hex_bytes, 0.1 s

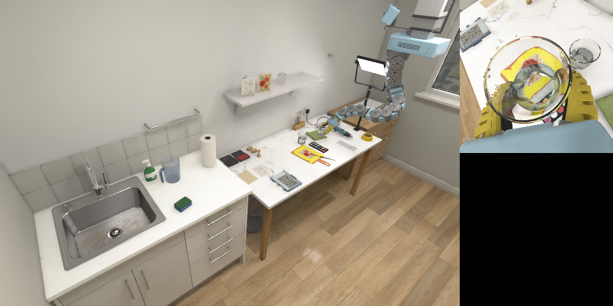R 802 1151 1961, -71 69 -14, -20 0 98, 70. Base. Camera 1361, 0 58 82, 100 0 0

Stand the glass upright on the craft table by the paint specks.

6D37EC7D17B67F9851597800800800
